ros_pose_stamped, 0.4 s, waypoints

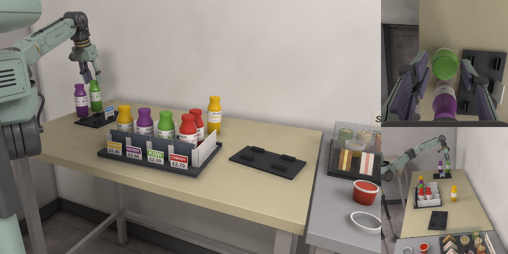R 835 341 993, 26 1 -97, 5 -100 0, 47. Base. Camera -127 -595 1241, 85 41 -34, 44 -90 1
pose: {position: {x: 0.8351, y: 0.3411, z: 0.9932}, orientation: {x: -0.991, y: -0.023, z: -0.132, w: 0.003}}
gripper: {position: 0.0474}
base: {forward: 0.0000, left: 0.0000, turn_left: 0.000}

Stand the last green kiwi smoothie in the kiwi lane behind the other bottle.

pose: {position: {x: 0.8351, y: 0.3411, z: 0.9892}, orientation: {x: -0.991, y: -0.023, z: -0.132, w: 0.003}}
gripper: {position: 0.0295}
base: {forward: 0.0000, left: -0.0001, turn_left: 0.000}
